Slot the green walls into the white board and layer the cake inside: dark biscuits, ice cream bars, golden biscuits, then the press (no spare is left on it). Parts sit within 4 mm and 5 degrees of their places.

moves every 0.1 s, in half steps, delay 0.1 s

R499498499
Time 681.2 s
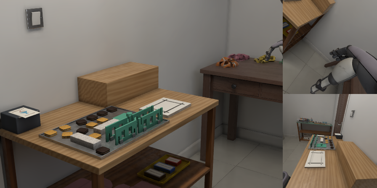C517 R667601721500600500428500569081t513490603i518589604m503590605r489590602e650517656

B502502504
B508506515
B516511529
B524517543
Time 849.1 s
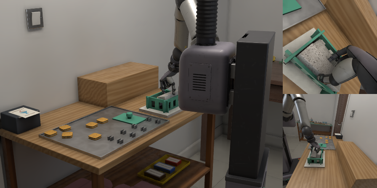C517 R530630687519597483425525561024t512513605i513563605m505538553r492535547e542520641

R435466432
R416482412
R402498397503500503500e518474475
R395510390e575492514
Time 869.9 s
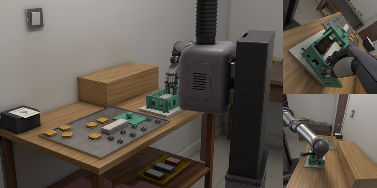C517 R539630711508600497440502420000t514534604i518548605m504546603r490557602e553579660

hold
R500498494
B500499500
R499498493
R497498494 B500498500
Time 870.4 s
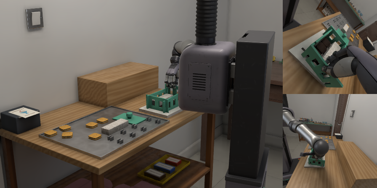C517 R539630711508600497440503420000t514534604i518548605m504546603r490557602e553579660

hold
hold
hold
hold
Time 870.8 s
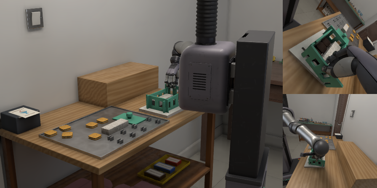C517 R539630712508600497440502420000t514534604i518548605m504546603r490557602e553582661

B499498500
B497489500
B495476500
B492463500
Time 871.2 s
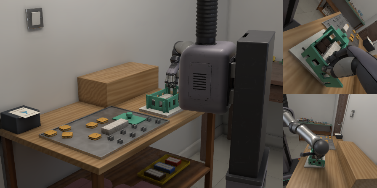C517 R540630712508600497440503420000t514534604i518548605m504546603r490557602e554582662

B489453500
B486445500
B485440500
B485439500
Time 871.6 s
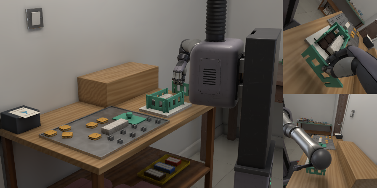C517 R552630728508600497440503420000t514534604i518548605m504546603r490557602e566581677

B486441500
B487446500
B489454500
B492465499
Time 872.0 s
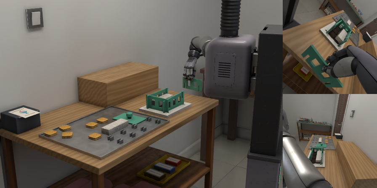C517 R568630750508600497440502420000t514534604i518548605m504546603r490557602e581582698

B495477499
B498490500
hold
hold
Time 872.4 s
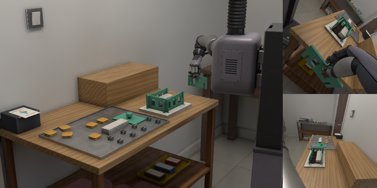C517 R575630759508600497440502420000t514534604i518548605m504546603r490557602e588582707

hold
hold
hold
hold
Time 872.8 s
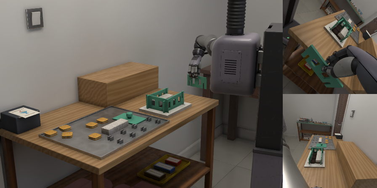C517 R574630758508600497440502420000t514534604i518548605m504546603r490557602e588582707

hold
R499498499e500474503
Re500444508
R493498493e507406513
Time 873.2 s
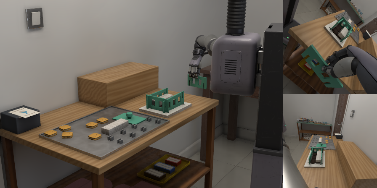C517 R574630758508600497440502420000t514534604i518548605m504546603r490557602e588581707

R488498481
R478496471
R474496464
R459496448e516416496
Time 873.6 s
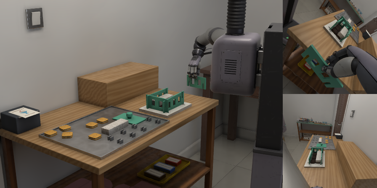C517 R573630757508600497440502420000t514534604i518548605m504546603r490557602e589566709

R439496428500500500500e512408489
R424494409e505402482
R416494395500502500500
R413492389
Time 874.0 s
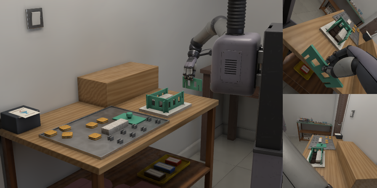C517 R565630748509600497440503420000t514534604i518548605m504546603r490557602e591552707

R411494386
R411494386497502500500
R410496389
R420496399
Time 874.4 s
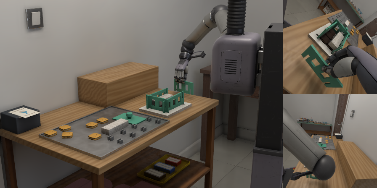C517 R551630731509600497439503421000t514534604i518548605m504546603r490557602e590540704

R430498412
R444500427
R456500440
R468500455
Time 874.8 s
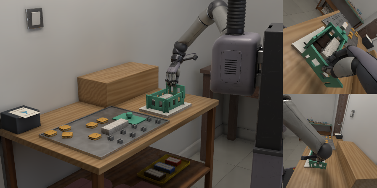C517 R539630717509600496439502421000t514534604i518548605m504546603r490557602e586535701

hold
Rt501509496r500505501
Rt501513493r500507502
Rt501517490r500505502
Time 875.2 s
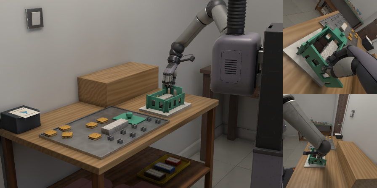C517 R536630711509600496439502421000t514534604i518548605m504546603r490554601e584534700

Rt500523488m500492496
Rt500525486
R499498499t499524488
R499494499
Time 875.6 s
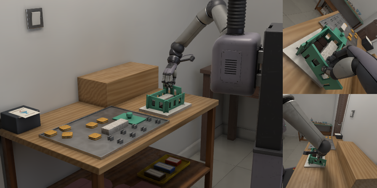C517 R536629711508600496439502421000t514533603i518548604m505545602r490556602e584534700

R500492506500496497500
R503494514502490496500t502522489
R495498527500486494500
R484500538500486494500t501522489
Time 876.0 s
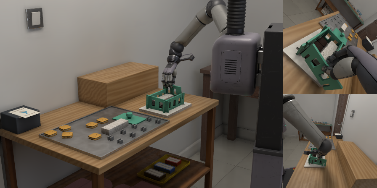C517 R535629712509599496440502420000t514534603i518548605m505545603r490559603e584534700

R461502551500488494500
R435504565500490497500t499522489
R417506566501492499500t498522488
R410508562
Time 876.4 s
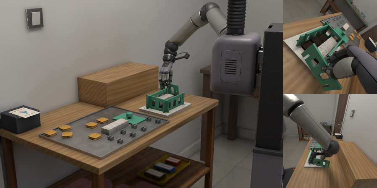C517 R531629720513599497446504416000t515534603i518549605m505545603r490559603e576540701

R419508536501496501500
R438510504
R459506486
R479504484
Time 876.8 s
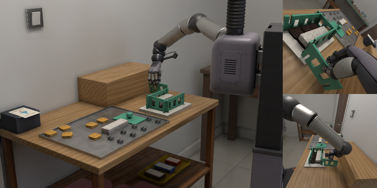C517 R518631727513599497448504414000t514534603i518549605m505545603r490559603e564551701

hold
hold
R500498497
hold
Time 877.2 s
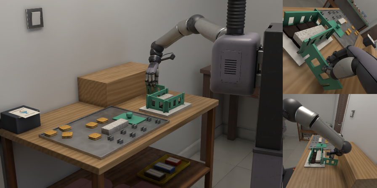C517 R515632725512599498449504414000t514534603i518549605m505546603r490559603e563552700

hold
hold
hold
R503496497
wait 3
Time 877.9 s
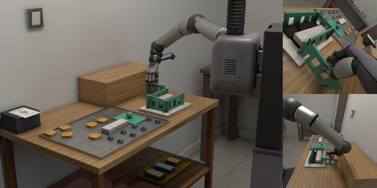C517 R515631725512599498449504414000t514534603i518549605m505546603r490559603e563551700

R497498494
R482500478
R464502457e475490485
R448502437
R442502425
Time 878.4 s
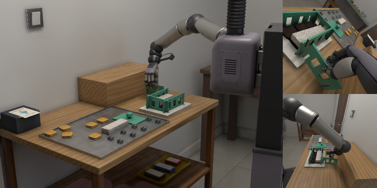C517 R513632723512599498448504414000t514534603i518549605m505546603r490559603e562551700

R449500432
R466500447
R481500466
R493498479
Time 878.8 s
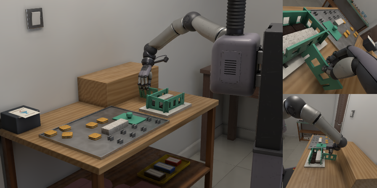C517 R505632713513599498449505414000t514534603i518549605m505546603r490559603e557548696

R502498487
R506496492
hold
R507498496
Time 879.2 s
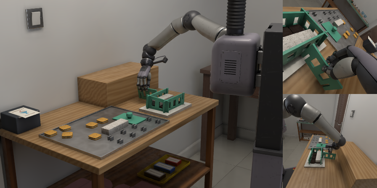C517 R505632710512599498448504414000t514534603i518549605m505546603r490559603e557547696

hold
R506498500
R501498501
R498496504
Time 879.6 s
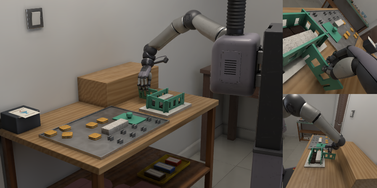C517 R505632710512599498448504414000t514534603i518549605m505545603r490559603e558546696

R494496506
R491496505
R493496504
hold
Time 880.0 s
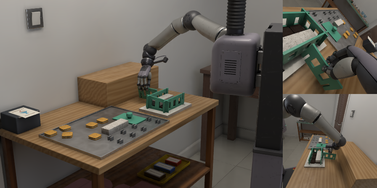C517 R505632711512599498449504414000t514534603i518549605m505546603r490559603e557548696

hold
hold
hold
R515498513
R530500529
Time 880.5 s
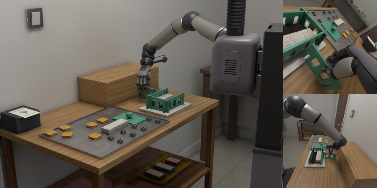C517 R504632712512599498448504414000t514534603i518549605m505546603r490559603e557548696

R536500532
R535500525
R525498512
R517498503
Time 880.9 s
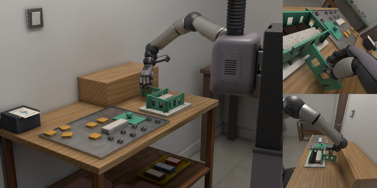C517 R508632716512599498448504414000t514534603i518549605m505546603r490559603e559549697

R511498497
R509498497
hold
R506498500
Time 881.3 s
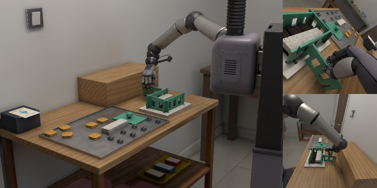C517 R511632717512599498448504414000t514534603i518549605m505546603r490559603e561548698

R501496501
R497496503
R490496504
R479494501
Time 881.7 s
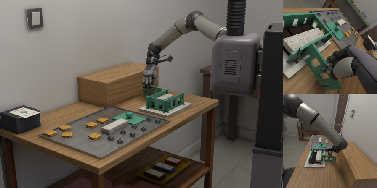C517 R511632717512599498448504414000t514534603i518549605m505546603r490559603e561548698

R462492489
R447492471
R430492448498498504500
R419492430496494510500
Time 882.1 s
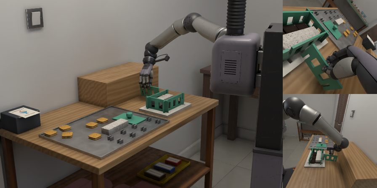C517 R505631715512599497449504414000t514534603i518549605m505546603r490559603e556550696

R417494413493492515500
R421496403488490520500
R431498399488488522500
R450498401487490521500
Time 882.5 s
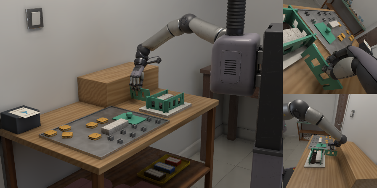C517 R492631702505600494452497412000t514534603i518549605m505546603r490559603e552550693

R488498412491492514500e507472496
R524498424496496510500e525456503
R548496437
R555498447
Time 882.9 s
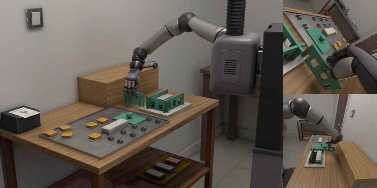C517 R489631690498599489456489411000t514534603i518549605m505546603r490559603e552547692

R540498464
R525498479
hold
hold
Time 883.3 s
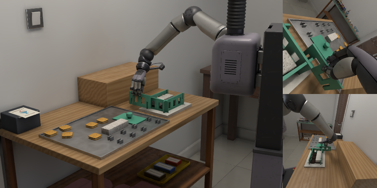C517 R496631684497599489457489411000t514534603i518549605m505546603r490559603e558541694

hold
hold
R501478499
R501454499
R501422499
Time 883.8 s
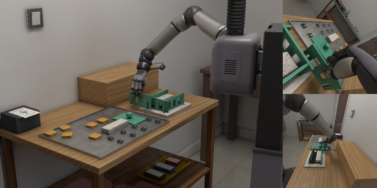C517 R496630684497599489457489411000t514534603i518549605m505546603r490559603e558541694

R504400502499504499500
R517394509499514499500
R529402519500526500500
R547430529501538499500
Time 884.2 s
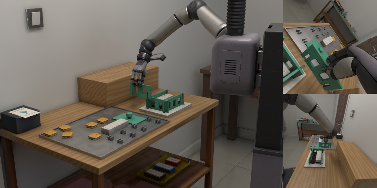C517 R497617684497599489455489412000t514534603i518549605m505546603r490559603e563533692

R556460535501546499500e579452499
R560484540500552497500e579464502
R561496541499552499500e578472500
R561500541500554500500
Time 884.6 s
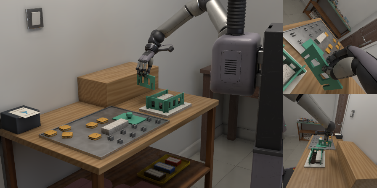C517 R504609690495599490436489424000t514534603i518549605m505546603r490559603e575525692

R561500541501554499500
R561500541501554499500
R563500542500554497500
R563500542500554497500
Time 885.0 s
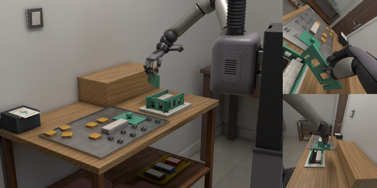C517 R514609697493599492417490446000t514534603i518549605m505546603r490559603e587521692

R561500544500554497500
R560500542501554499500e536470471
R560502542501554499500e508460459
R560500542501554499500e487454452
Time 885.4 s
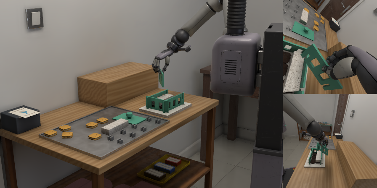C517 R523609704491599494404490472000t514534603i518549605m505546603r490559603e597519690

R561500544501554499500e480458453
R561500544501554499500e478464457
R563500545501554499500e481470463
R561500544499554499500e484476469
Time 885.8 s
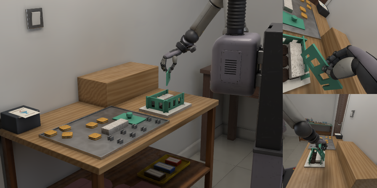C517 R533610711491600497400491501000t514534603i518549605m505546603r490559603e595512682

R561504544499554499500e488484479
R556524541499550499500e489500500
R549550536500546500500e480514519
R538578525501534499500e457532541
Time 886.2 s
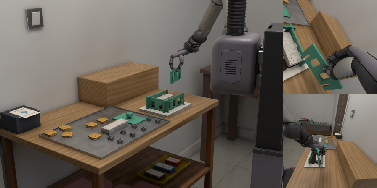C517 R542611718491600499405491529000t514534603i518549605m505546603r490559603e593509679

R524594516501522499500e432548551
R511594509e421556551
R504584504e423558544
R503558500e446544530
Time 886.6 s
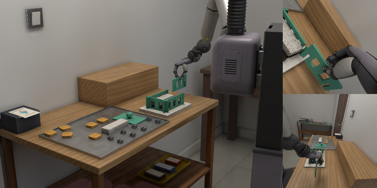C517 R547624722491600500410492543000t514534603i518549605m505546603r490559603e584515685

R501532499
hold
hold
hold
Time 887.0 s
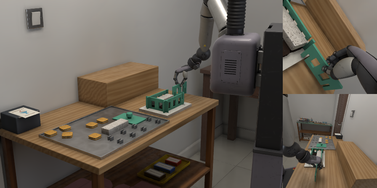C517 R547631722491600501410492544000t514534603i518549605m505546603r490559603e578520689

hold
hold
hold
R497498497
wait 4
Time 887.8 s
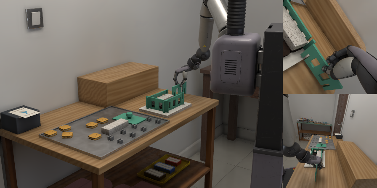C517 R547631722491600501410492544000t514534603i518549605m505546603r490559603e577520689

R495500491e487502498
R489502486e476502495
R486502483e468502492
R486502483e468502489
R488500484e475502491
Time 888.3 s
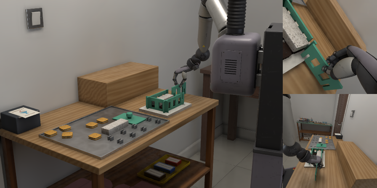C517 R545632721491600501410492544000t514534603i518549605m505546603r490559603e573521688

R489500486e480500491
R490498487e482500493
R492498489e478502491
R493498490e473502490
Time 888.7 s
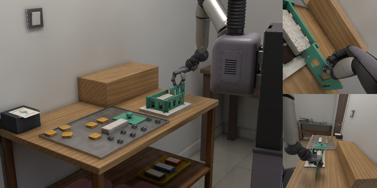C517 R544632719491600501410492544000t514534603i518549605m505546603r490559603e571521687

R493498490e472504488
Re480502491
R496498493
hold
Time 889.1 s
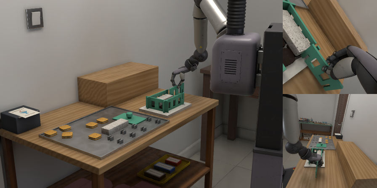C517 R543632718491600501410492544000t514534603i518549605m505546603r490559603e567521685

R499498499
R504498504
R510498510
R521498516
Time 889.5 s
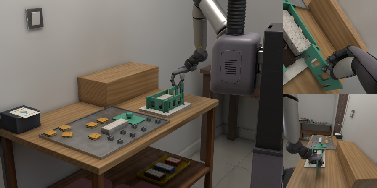C517 R543632718491600501410492544000t514534603i518549605m505546603r490559603e566521685

R531498515
R544498500
R553498480
R552498467
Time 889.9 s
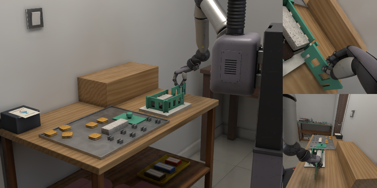C517 R547632720491600501410491544000t514534603i518549605m505546603r490559603e568521686

R542498466
R526498475
hold
hold
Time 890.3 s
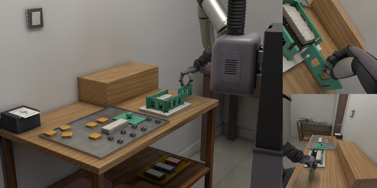C517 R554632716491600501410491544000t514534603i518549605m505546603r490559603e570520686

hold
hold
R494498494
R489498488
R488498484
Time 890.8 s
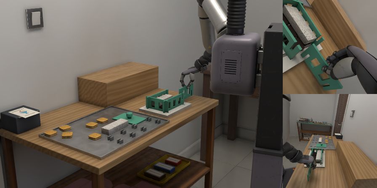C517 R554632715491600501410491544000t514534603i518549605m505546603r490559603e570520686

R488500484
R489500486
R490498487e482502493
R492498489e473504490
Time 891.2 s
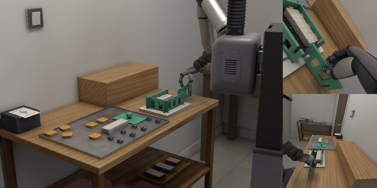C517 R552632713491600501410492544000t514534603i518549605m505546603r490559603e569520685

R492498489e471506487
R493498490e478506491
R495498491
R496498493
